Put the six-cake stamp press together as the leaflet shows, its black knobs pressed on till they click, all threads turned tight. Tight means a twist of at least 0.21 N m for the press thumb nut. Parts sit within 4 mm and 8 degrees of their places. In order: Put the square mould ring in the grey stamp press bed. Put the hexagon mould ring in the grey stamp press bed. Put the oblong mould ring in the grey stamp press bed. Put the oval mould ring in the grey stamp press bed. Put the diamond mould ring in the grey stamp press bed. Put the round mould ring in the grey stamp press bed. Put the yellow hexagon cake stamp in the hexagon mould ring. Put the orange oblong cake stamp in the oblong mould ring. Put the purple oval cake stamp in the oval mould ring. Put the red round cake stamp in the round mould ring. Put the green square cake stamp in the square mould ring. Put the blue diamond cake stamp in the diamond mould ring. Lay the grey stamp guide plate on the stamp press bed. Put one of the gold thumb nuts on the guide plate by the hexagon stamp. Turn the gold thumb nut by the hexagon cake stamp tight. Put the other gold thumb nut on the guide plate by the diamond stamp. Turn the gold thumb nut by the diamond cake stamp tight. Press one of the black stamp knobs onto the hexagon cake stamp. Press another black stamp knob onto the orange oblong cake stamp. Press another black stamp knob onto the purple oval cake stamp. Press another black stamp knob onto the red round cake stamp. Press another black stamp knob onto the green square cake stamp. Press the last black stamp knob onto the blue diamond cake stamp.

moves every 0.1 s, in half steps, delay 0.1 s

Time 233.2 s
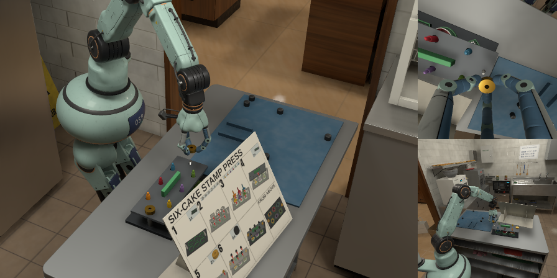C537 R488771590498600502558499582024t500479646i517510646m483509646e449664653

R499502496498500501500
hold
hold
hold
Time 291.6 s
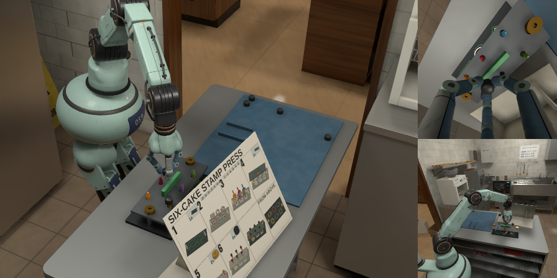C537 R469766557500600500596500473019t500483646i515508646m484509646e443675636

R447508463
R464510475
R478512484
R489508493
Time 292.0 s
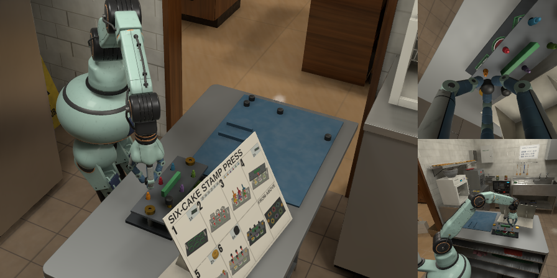C537 R458768549500600500596500473019t500483646i515508646m484509646e437679630

Ri495500498m507496497
hold
hold
hold
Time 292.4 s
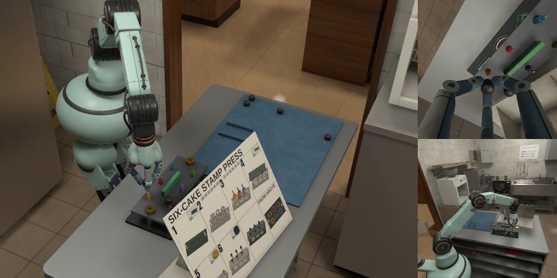C537 R458769549499600500596500473019t500484645i514509646m484509646e437679630

R500510500
R501518502
R503522501
R503520501
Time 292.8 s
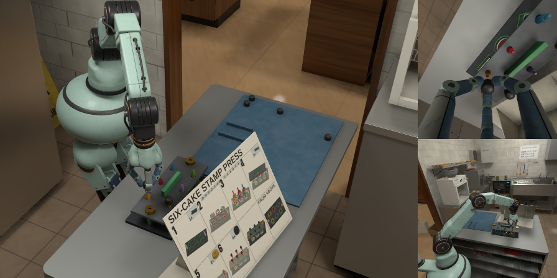C537 R458772549499600500596501473019t500484645i514509646m484509646e437680629

R501520502
R501522502
R500520500
R500518500
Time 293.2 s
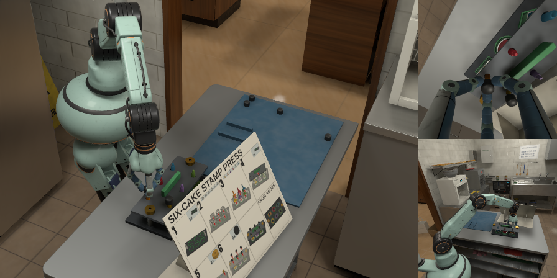C537 R458776550499600500596501473019t500484645i514509646m484509646e438681628

R500512500
Rt499502499m508497496
hold
hold
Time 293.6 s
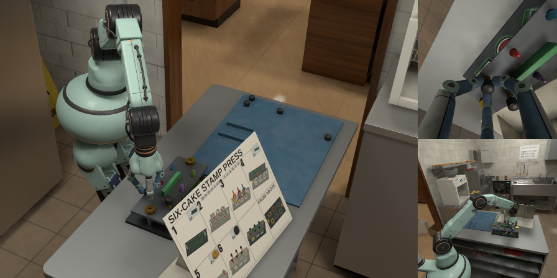C537 R458778550499600500596500473019t500483646i515509646m484509646e438682628

Rt499507497i489496495m513494493
Rt499514494i482491490m520489488
Rt499516492i478489487m523487485
Rt499515492
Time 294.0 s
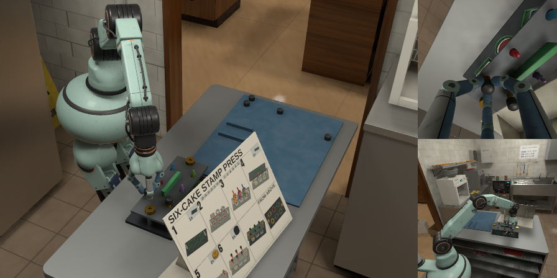C537 R458778550499600500596500473016t500485645i514508645m484509645e438682628

R500502500t499515492m524487485
R500506500t499515492i480491488
R500510500t499515492
R500512500
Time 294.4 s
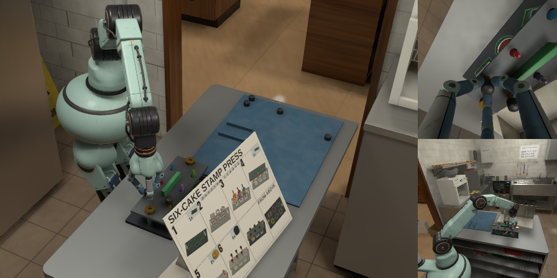C537 R458779550500600500596500473016t500485645i513508645m484509645e438682627

R500514500
R500518500t499514493m523487486
R500522500
R500526500
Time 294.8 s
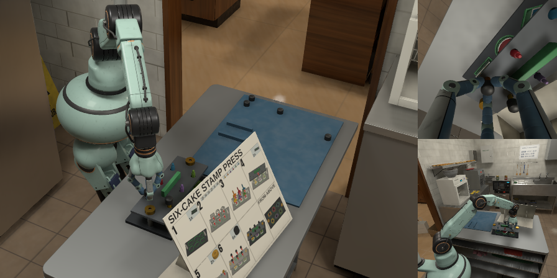C537 R458779550500600499596500473016t500485645i513508645m484509645e438682627

R501502497500500500500t500515492i480488487m522487487
hold
R499504498
hold
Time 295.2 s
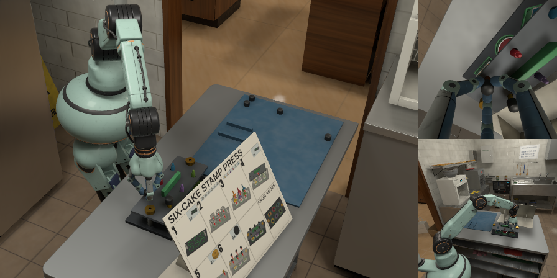C537 R458779550500600499596500473016t500485645i513507645m484509645e438682628

R500504500
hold
R500504500502500499500t500513494i483492491m518490490
Rt500505498i493497497m507496497
R500502500t500499500i501500500m499500500
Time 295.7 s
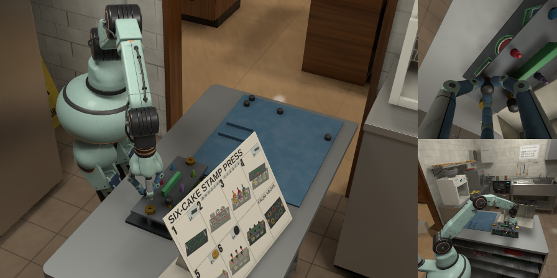C537 R458779550500600500596500473017t500485645i514507645m484509645e438682627

Rt500497500i502501500m498501500
R500498500t500495500i504502500m496502500
R500482500
R503464503
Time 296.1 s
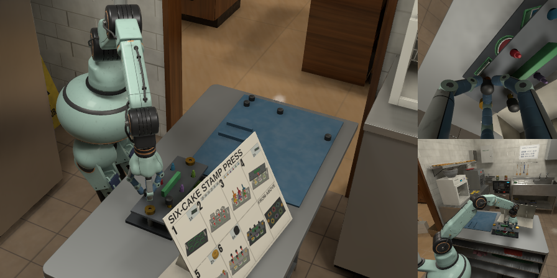C537 R458777550500600500596500473025t500480646i517509645m481511646e438681628

R521462524t500497500i503502500
R542468549t500497501i503502501m499501501
R558476569500498500500t500497501i503503501
R567484578500494500500t500498501
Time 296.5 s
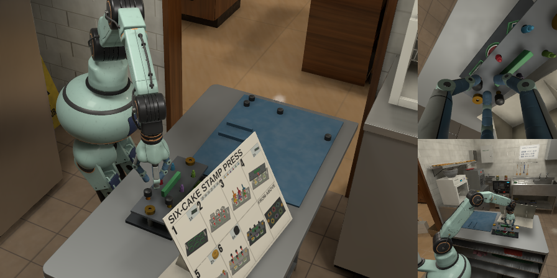C537 R464771557500600499596500473030t500477646i520510645m479512646e439676633

R571490583502490499500
R573494582502488499500t500499500i501501501
R571496581500486500500
R571498583500484500500
